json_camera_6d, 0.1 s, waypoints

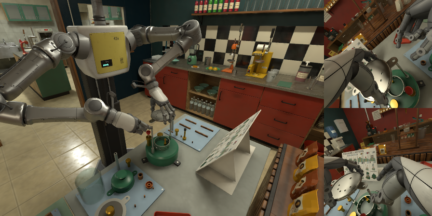R -82 81 723, 52 28 81, 75 31 -59, 26, tips 14 22 134, 16 80 136, 7 47 80, -11 44 72. L -18 42 806, -1 85 53, -69 -39 61, 104, tips 10 2 135, 32 -116 129, 6 -123 128, -23 -118 125. Base. Camera 700, 0 -88 -48
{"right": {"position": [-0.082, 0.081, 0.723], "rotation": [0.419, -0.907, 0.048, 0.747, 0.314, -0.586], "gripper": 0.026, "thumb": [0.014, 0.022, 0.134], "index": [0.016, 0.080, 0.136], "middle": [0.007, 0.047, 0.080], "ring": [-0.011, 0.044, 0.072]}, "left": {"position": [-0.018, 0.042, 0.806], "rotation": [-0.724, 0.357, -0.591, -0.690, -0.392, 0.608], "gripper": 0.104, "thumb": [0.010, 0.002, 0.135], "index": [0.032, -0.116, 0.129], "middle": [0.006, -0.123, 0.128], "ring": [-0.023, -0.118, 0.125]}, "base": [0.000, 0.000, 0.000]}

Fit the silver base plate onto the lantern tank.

{"right": {"position": [-0.079, 0.083, 0.727], "rotation": [0.418, -0.907, 0.048, 0.747, 0.314, -0.587], "gripper": 0.026, "thumb": [0.014, 0.022, 0.134], "index": [0.016, 0.080, 0.136], "middle": [0.007, 0.047, 0.080], "ring": [-0.011, 0.043, 0.072]}, "left": {"position": [-0.019, 0.049, 0.808], "rotation": [-0.724, 0.358, -0.590, -0.690, -0.391, 0.609], "gripper": 0.092, "thumb": [0.012, -0.011, 0.136], "index": [0.032, -0.112, 0.130], "middle": [0.007, -0.121, 0.128], "ring": [-0.022, -0.112, 0.127]}, "base": [0.000, 0.000, 0.000]}
